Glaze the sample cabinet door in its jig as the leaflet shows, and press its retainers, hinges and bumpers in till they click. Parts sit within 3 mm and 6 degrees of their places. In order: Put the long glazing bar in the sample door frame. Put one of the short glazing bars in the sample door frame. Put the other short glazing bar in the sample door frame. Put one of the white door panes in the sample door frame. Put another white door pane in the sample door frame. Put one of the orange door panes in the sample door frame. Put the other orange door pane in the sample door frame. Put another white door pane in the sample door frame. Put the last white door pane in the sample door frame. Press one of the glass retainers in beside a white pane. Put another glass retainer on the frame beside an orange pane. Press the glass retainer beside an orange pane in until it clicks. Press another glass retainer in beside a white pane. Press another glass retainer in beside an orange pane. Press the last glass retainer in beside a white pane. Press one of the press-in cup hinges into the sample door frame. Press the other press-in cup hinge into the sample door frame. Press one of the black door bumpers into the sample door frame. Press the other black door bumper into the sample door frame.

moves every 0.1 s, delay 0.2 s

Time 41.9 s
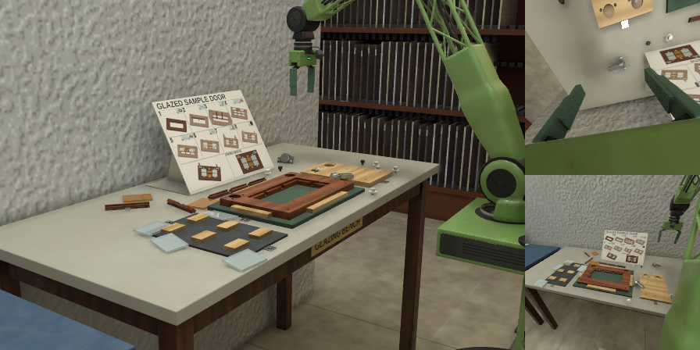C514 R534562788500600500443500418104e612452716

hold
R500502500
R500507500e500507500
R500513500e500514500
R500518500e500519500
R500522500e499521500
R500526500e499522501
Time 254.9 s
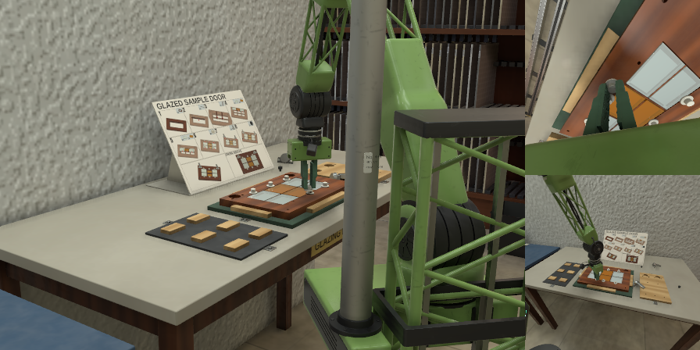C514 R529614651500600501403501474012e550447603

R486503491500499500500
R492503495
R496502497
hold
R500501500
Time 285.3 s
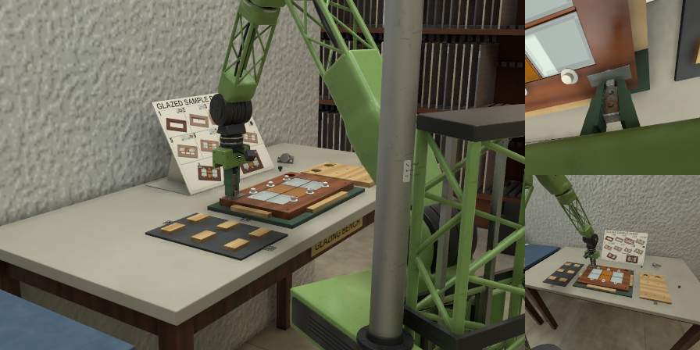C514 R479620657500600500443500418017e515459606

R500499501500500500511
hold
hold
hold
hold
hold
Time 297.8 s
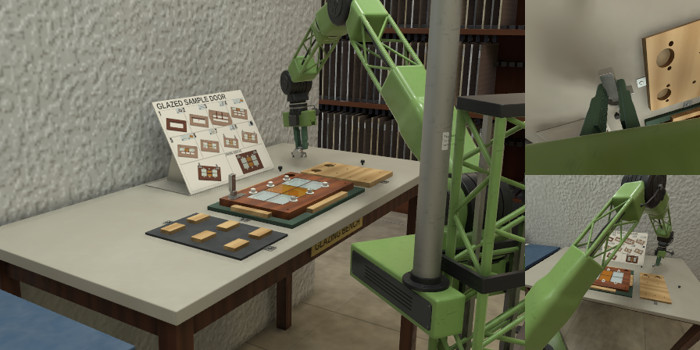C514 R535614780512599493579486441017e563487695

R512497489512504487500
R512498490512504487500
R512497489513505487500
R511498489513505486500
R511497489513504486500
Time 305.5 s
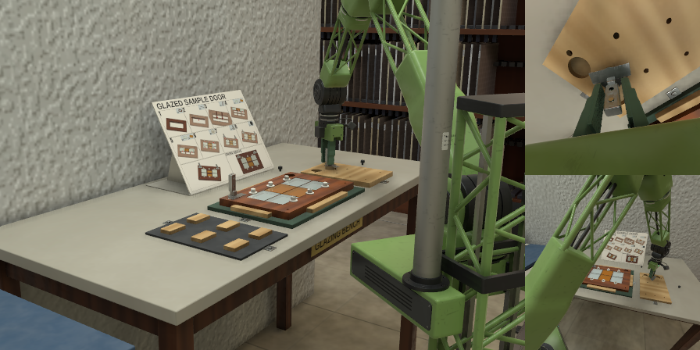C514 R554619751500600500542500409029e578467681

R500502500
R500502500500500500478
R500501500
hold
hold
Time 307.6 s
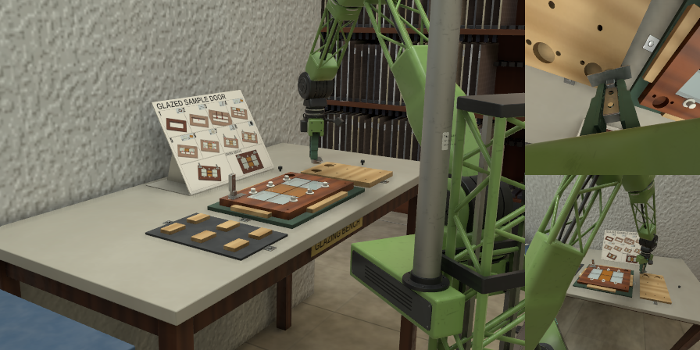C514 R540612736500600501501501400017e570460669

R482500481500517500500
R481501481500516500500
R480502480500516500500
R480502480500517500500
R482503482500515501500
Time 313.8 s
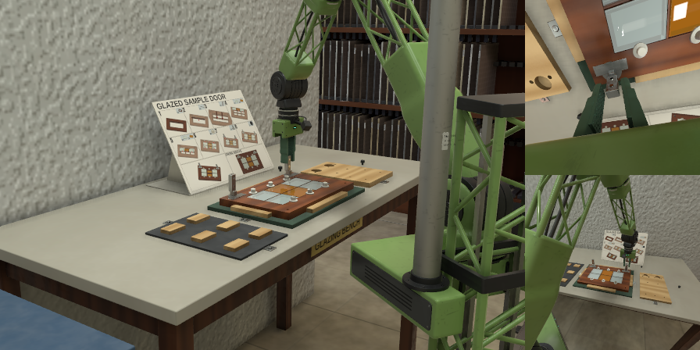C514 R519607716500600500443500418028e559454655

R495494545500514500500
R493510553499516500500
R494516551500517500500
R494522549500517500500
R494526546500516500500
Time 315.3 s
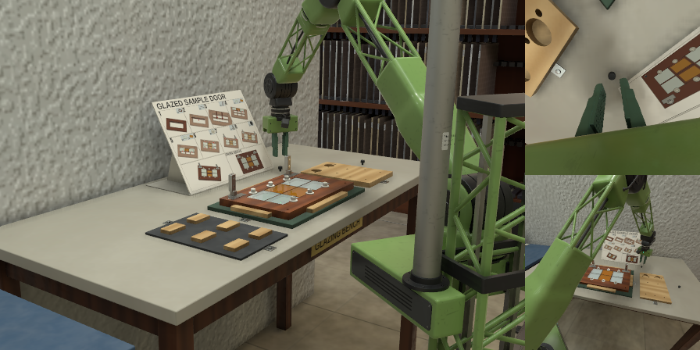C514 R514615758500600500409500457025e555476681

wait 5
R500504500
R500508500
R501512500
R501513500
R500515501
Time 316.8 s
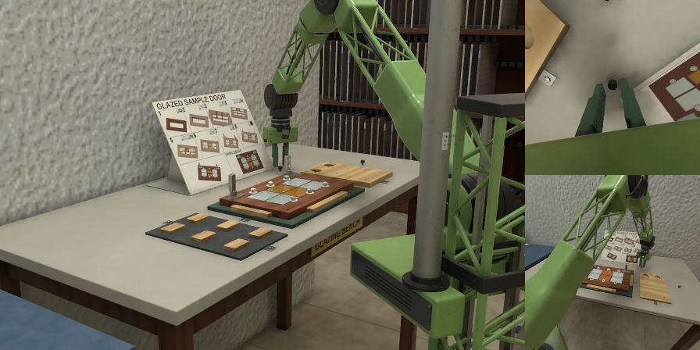C514 R515624758500600500410500457025e553481685

hold
R500501500500500500481
hold
hold
hold
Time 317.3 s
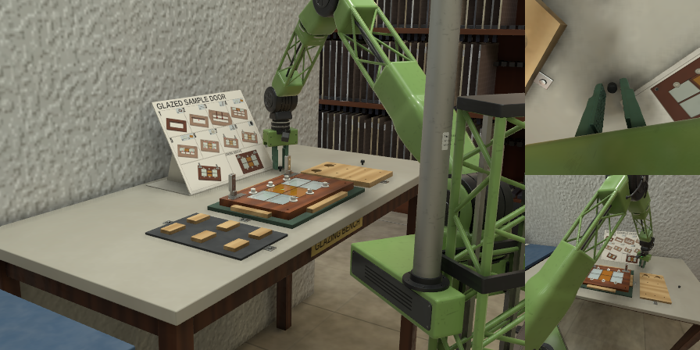C514 R515626758500600500410500457024e553482686

hold
hold
hold
hold
R503493496
R506487491
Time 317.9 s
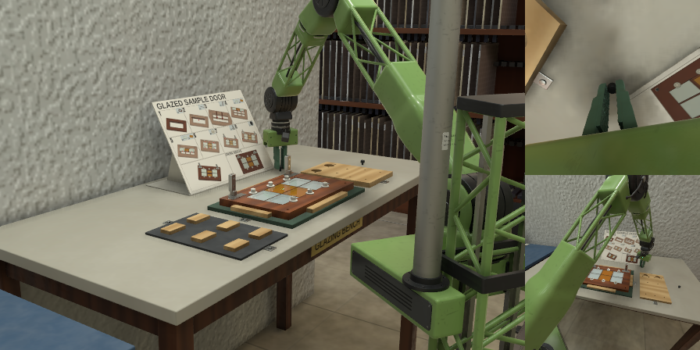C514 R515626758500600500410500457013e553482686

R513483481
R520485472
R527486463
R530489459
R530492457
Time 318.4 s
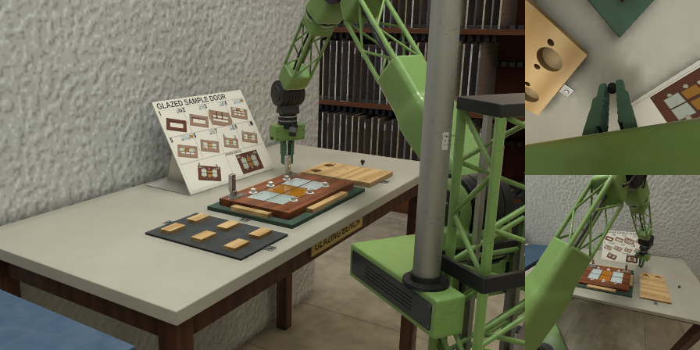C514 R522619749500600500410500457013e557473679

R531493456
R531495456
R531496456
R531497456
R532498455
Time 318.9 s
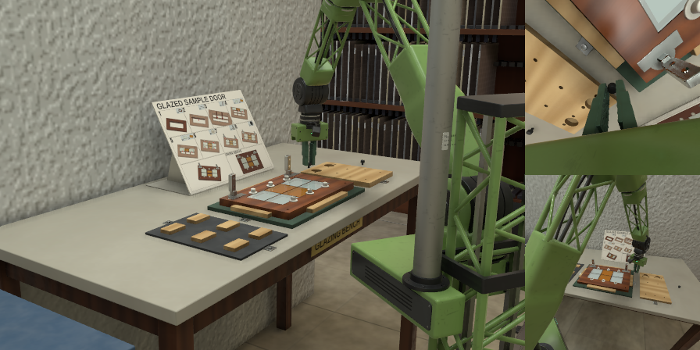C514 R538616725500600500410500457013e567459666

R531500456
R530501457
R526501462
R522501470
R516503478
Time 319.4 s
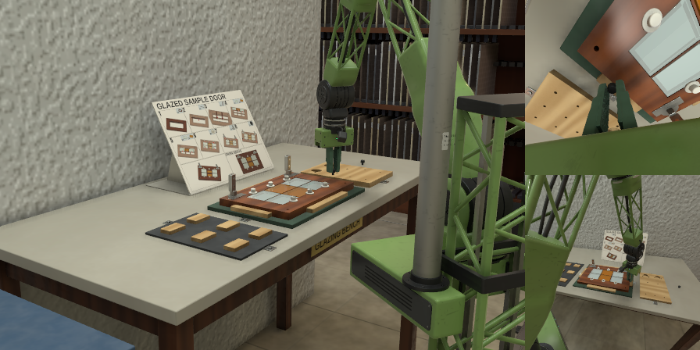C514 R555615701500600500410500457013e576449655

R511504485
R506503491
R503503496
hold
hold
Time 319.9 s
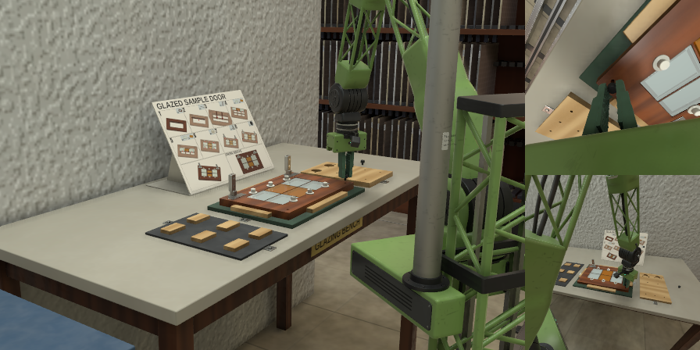C514 R562617692500600500410500457013e579446651

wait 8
R499502500
R499504500
R499504500
R500504500
R500504500
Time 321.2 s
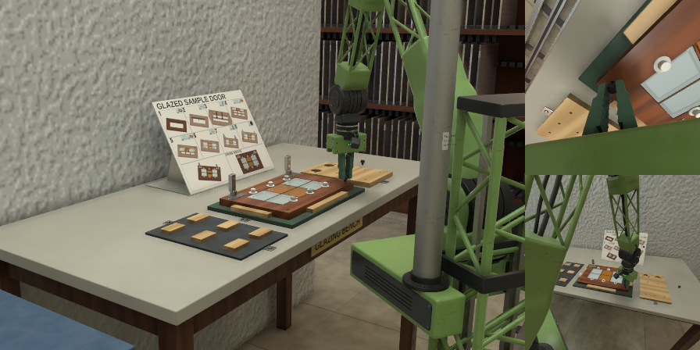C514 R561618692500600500410500457013e578447652

R500505500
R500505500
R500504500
hold
R500500500
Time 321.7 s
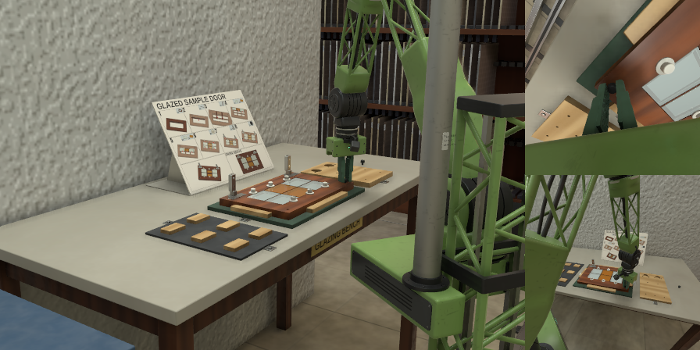C514 R561620692500600500410500457013e578449655

R500500500
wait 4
R499502500
R499504500
R500506500
R500507500
R500508500
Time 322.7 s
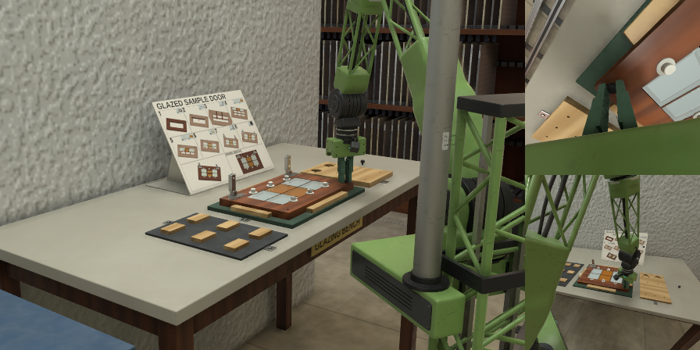C514 R561620692500600500410500457013e577449655

hold
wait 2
R499505500
R499503500
R499500500
R500499500
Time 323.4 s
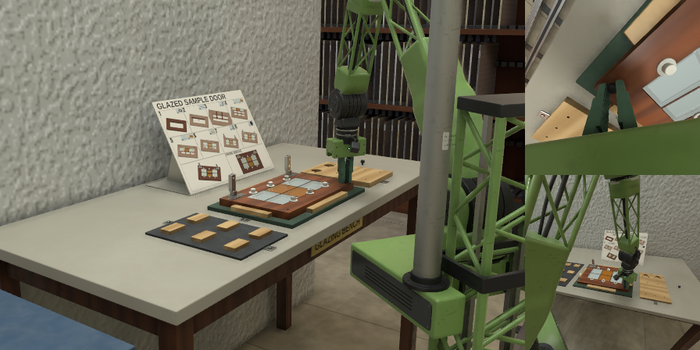C514 R561621692500600500410500457013e577449655

hold
hold
R499498500500500500511
hold
hold
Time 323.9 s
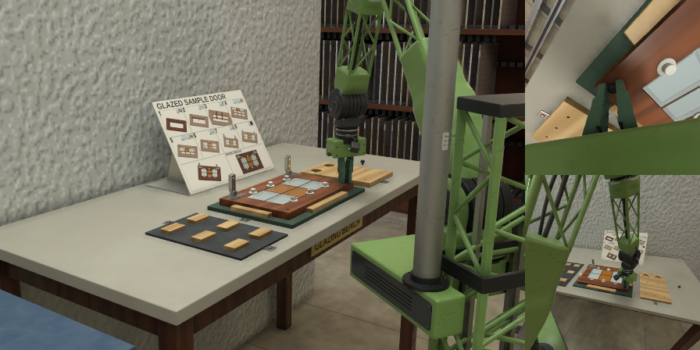C514 R561621692500600500410500457013e577449655

hold
hold
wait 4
R500493500
R501485501
R504483509
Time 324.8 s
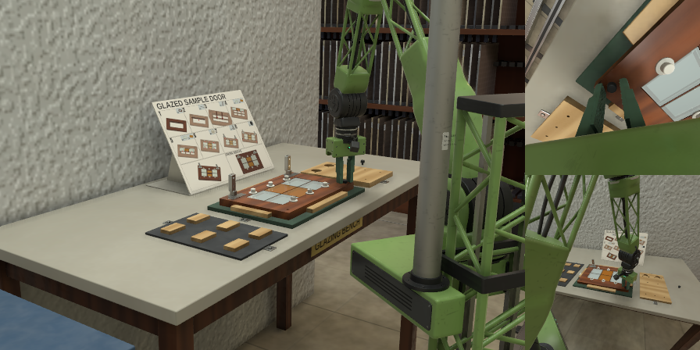C514 R561620692500600500410500457024e577449654

R506486522500501500500
R510489535500503500500
R513492544500504500500
R515496549500505500500
R515497550500506500500
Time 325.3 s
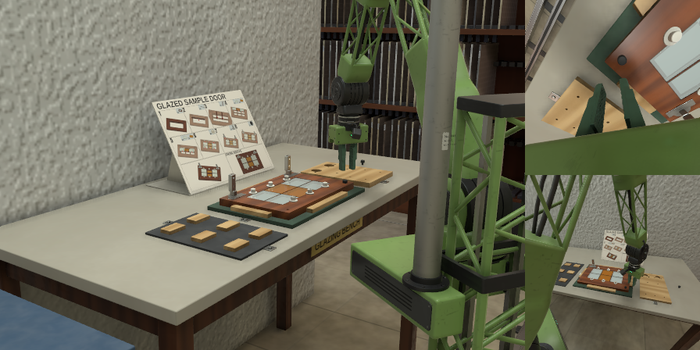C514 R565612703500600500408500460024e583446652

R515498549500506500500
R514500549501506500500
R515500549501506500500
R515500549501506499500
R515501549501506499500
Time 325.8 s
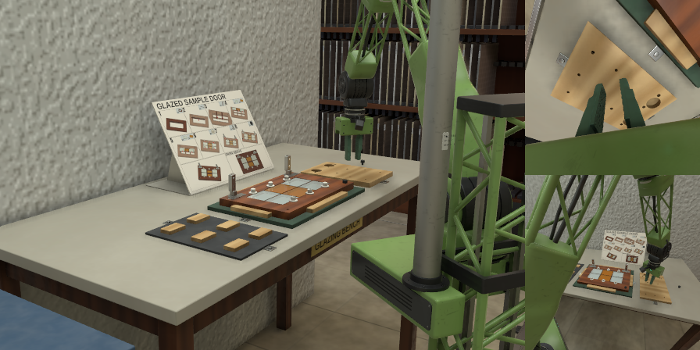C514 R573611730500600500405499470024e589452664

R514502549500506500500
R515502549500506500500
R515503550501506500500
R514503549501506500500
R514504548501506500500
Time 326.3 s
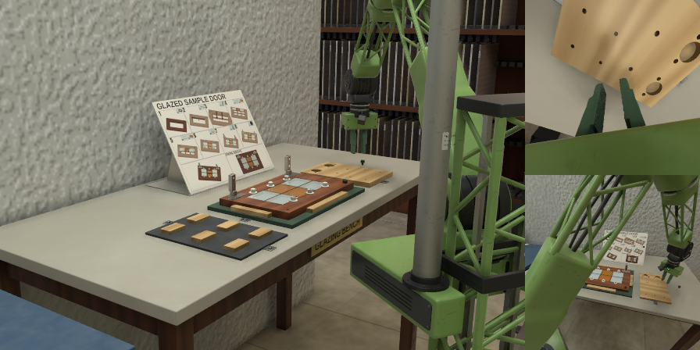C514 R581611757500600499402500481024e594462679

R512505542501505500500
R510505534501503500500
R507504524501502500500
R505504516
R503502510500501500500
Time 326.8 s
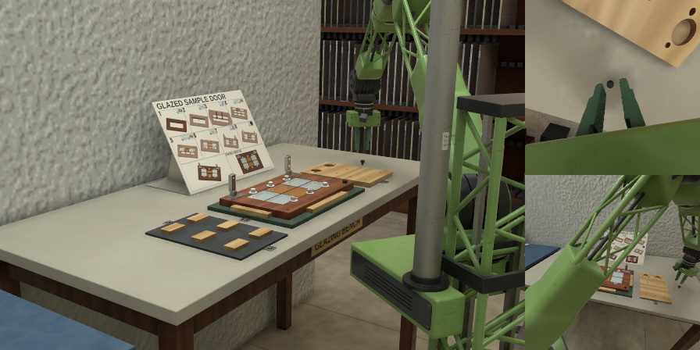C514 R588614779500600500401500490024e598473692

R501503505
hold
R500500500
hold
hold
hold
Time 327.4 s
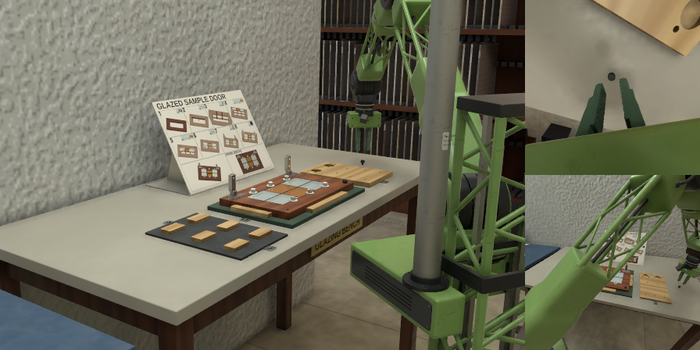C514 R589615783500600500400500491024e599477696

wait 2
R500504500
R500508501
R501512501
R501513500
R500515500
R500516500
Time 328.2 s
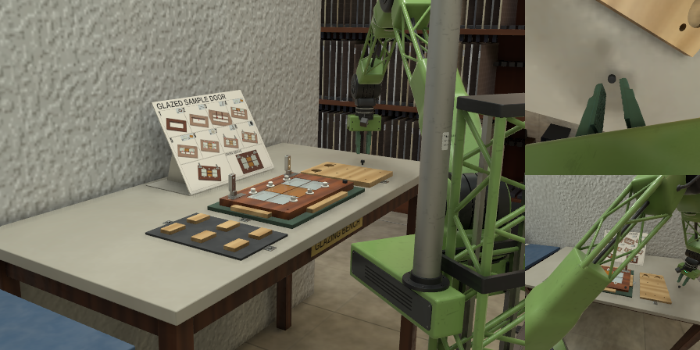C514 R589619783500600500400500491024e599478697

R500514500
R500510500
R500506500
R500503500
R500501500
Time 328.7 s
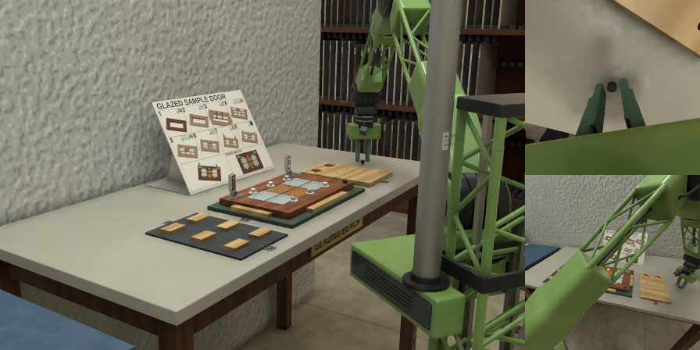C514 R589626783500600500400500491024e599482700

R500501500501500500482
hold
hold
hold
hold
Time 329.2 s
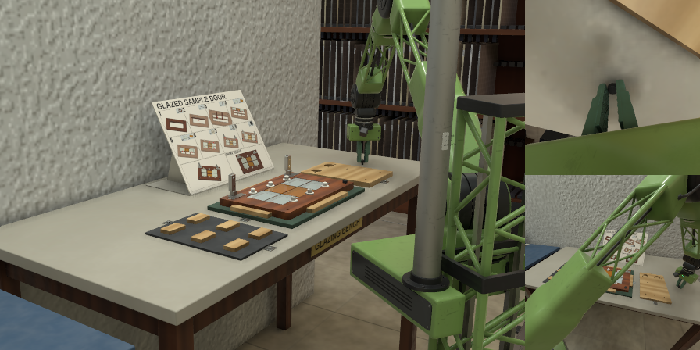C514 R589626783500600500400500491014e599482701

hold
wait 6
R500493501
R500485501
R501475500
R500468499
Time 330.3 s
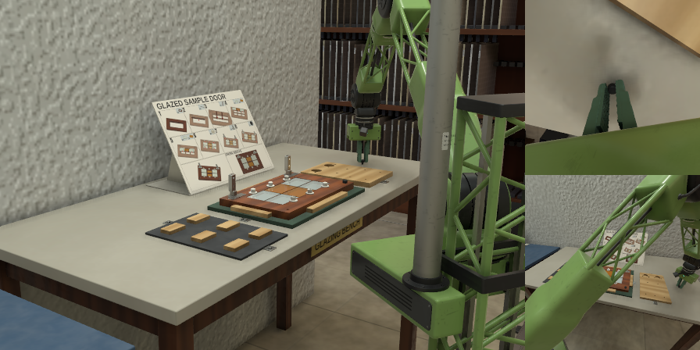C514 R589625783500600500400500491013e599482700

R500462499
R500458500
R500456500
R500458500
R500466500
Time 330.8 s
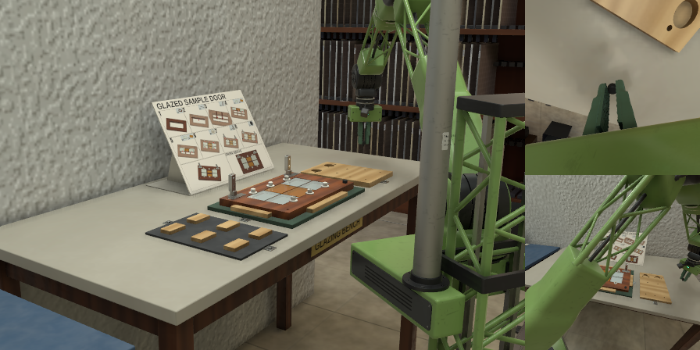C514 R589607783500600501400500491013e600473692

R500476501
R500488500
hold
hold
hold
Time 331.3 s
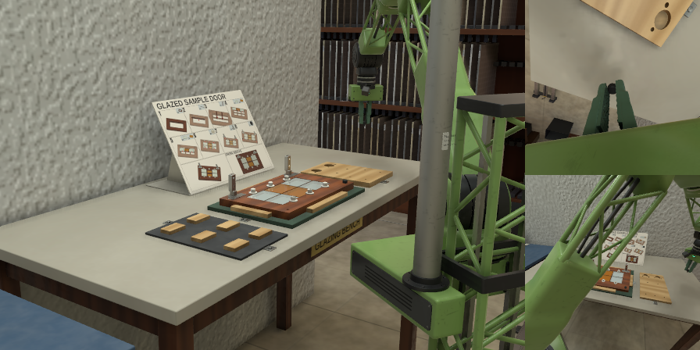C514 R589591783500600501400500491013e600467685

B499502500
B495508502
B488517504
B482526505
B478534507
B473541509
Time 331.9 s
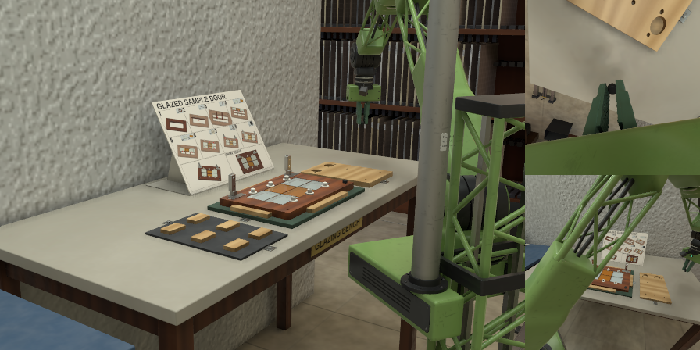C514 R586591780500600500400500490013e598467682

B469547510
B467552510
B466555511
B465556511
B465557512
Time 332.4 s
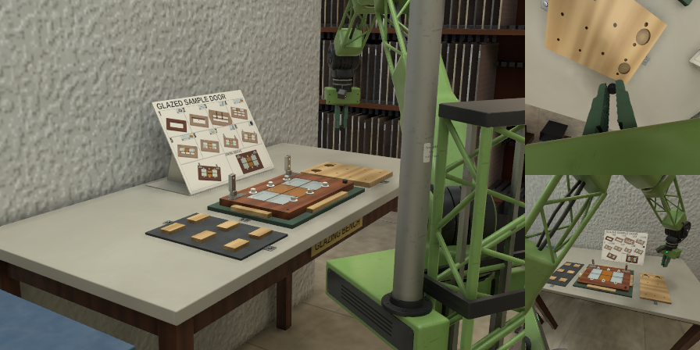C514 R562591756500600500401500487013e578467659

B467556511
B469553511
B472549510
B476543509
B480536507
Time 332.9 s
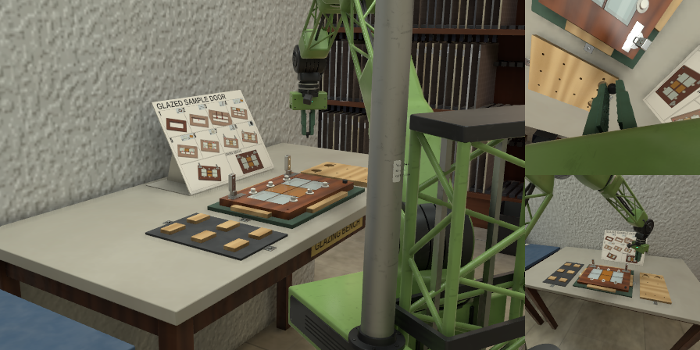C514 R533591725500600501401500483013e552467628

B485528505
B490520504
B494511502
hold
hold
